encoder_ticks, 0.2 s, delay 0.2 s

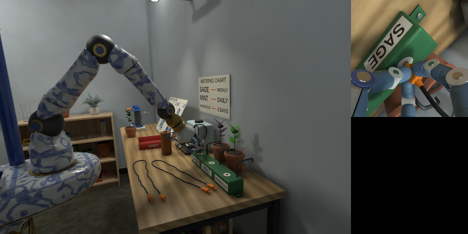R joints 40 37 21 109 -26 0 2, 617 -195 74, 60 -7 -79, 79 -4 61, 6, tips 0 -6 143, 12 5 145, -13 5 145. Torso joints 524. Base. Camera 37 -853 384, 57 81 -17, 81 -58 -5
2505,2474,2285,3287,1755,2047,2073,6,0,-6,143,12,5,145,-13,5,145,524,0,0,2048

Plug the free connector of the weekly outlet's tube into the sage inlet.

2515,2477,2310,3257,1734,2116,2047,12,0,-9,143,15,7,145,-15,7,145,524,0,0,2048
